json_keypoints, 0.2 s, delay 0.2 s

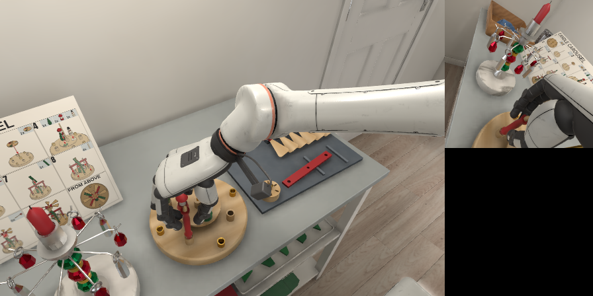R 507 293 130, 2 1 -100, 50 87 1, 22, tips 21 45 177, 34 88 178, 8 88 178, -14 57 93, -30 55 84. Base. Camera 188 417 644, 61 -40 -68, -55 -84 1
{"arm": {"points": [504.6, 292.1, 249.9, 496.2, 274.6, 129.6, 517.0, 310.9, 130.2], "thumb": [21.1, 44.9, 176.8], "index": [33.8, 88.0, 178.0], "middle": [8.4, 87.9, 178.4], "ring": [-13.9, 56.7, 93.5], "little": [-30.0, 55.4, 84.3]}, "base": [0.0, 0.0, 0.000]}

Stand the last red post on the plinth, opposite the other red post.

{"arm": {"points": [504.8, 292.0, 315.5, 495.8, 273.1, 195.2, 518.3, 312.3, 195.8], "thumb": [21.1, 42.9, 176.8], "index": [33.8, 89.9, 178.0], "middle": [9.4, 89.8, 178.4], "ring": [-13.9, 56.7, 93.4], "little": [-30.4, 55.8, 84.0]}}
